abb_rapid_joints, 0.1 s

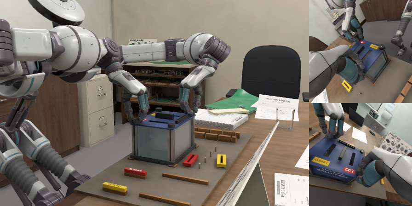R joints 146 49 -102 139 65 -89 103, 585 -113 914, -2 2 -100, 98 -21 -2, 15, tips 20 40 153, 34 75 155, 9 76 154. L joints 130 41 -89 91 126 -76 -66, 727 77 914, 1 -1 -100, 40 92 0, 15, tips 22 -39 153, 34 -74 155, 9 -76 155. Torso joints 275. Base. Camera 1177 -1154 1223, -43 88 -21, 90 44 -1
T_ROB_R: MoveAbsJ [145.9,49.2,-102.0,139.4,65.3,-89.0,103.3], vmax, fine, tool0;
T_ROB_R: g_MoveTo 14.9;
T_ROB_R: Set_thumb [20.5,39.9,152.9];
T_ROB_R: Set_index [33.8,74.8,154.8];
T_ROB_R: Set_middle [9.0,75.7,154.3];
T_ROB_L: MoveAbsJ [129.9,40.6,-88.8,91.2,126.2,-76.4,-66.2], vmax, fine, tool0;
T_ROB_L: g_MoveTo 15.2;
T_ROB_L: Set_thumb [22.4,-39.2,153.0];
T_ROB_L: Set_index [34.1,-73.7,154.7];
T_ROB_L: Set_middle [8.6,-75.9,154.6];
Set_torso [275.4];
Set_base [0.0,0.0,0.0];

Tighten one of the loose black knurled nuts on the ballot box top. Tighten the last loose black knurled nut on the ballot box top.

T_ROB_R: MoveAbsJ [146.5,40.0,-102.5,135.1,74.3,-104.3,130.4], vmax, fine, tool0;
T_ROB_R: g_MoveTo 0.0;
T_ROB_R: Set_thumb [24.3,50.3,150.2];
T_ROB_R: Set_index [32.7,70.6,153.2];
T_ROB_R: Set_middle [8.9,71.6,152.3];
T_ROB_L: MoveAbsJ [129.5,33.1,-88.3,82.4,129.3,-94.1,-89.1], vmax, fine, tool0;
T_ROB_L: g_MoveTo 0.2;
T_ROB_L: Set_thumb [21.8,-46.2,151.0];
T_ROB_L: Set_index [33.3,-70.0,153.6];
T_ROB_L: Set_middle [8.4,-71.4,152.8];
Set_base [-0.1,0.0,0.0];
